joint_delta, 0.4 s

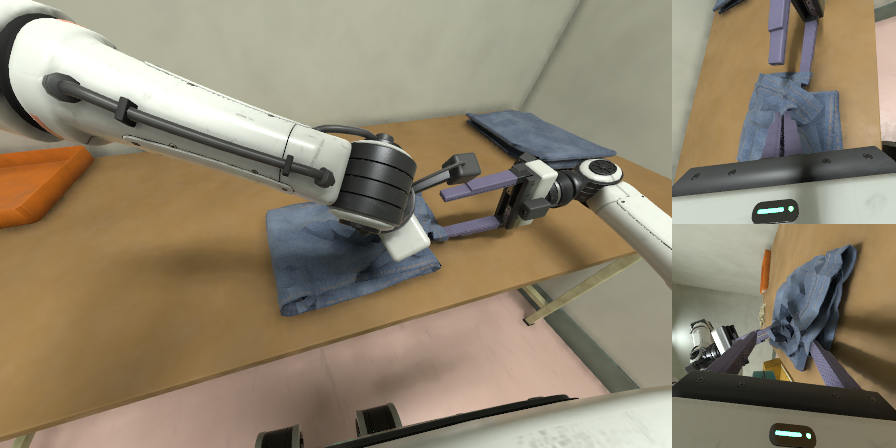R joints 16 63 -7 87 138 -88 10, 427 -284 878, 8 96 -26, -2 -26 -97, 99. L joints 117 -2 -105 107 67 -55 45, 425 -179 883, 52 -43 -74, -86 -30 -42, 3. Torso joints 216. Base. Head -10 46. Camera 149 -14 1186, 68 -12 -72, -17 -98 0

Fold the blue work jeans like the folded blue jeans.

R500500500500500499500500 L496500497501495500503497 B500500500
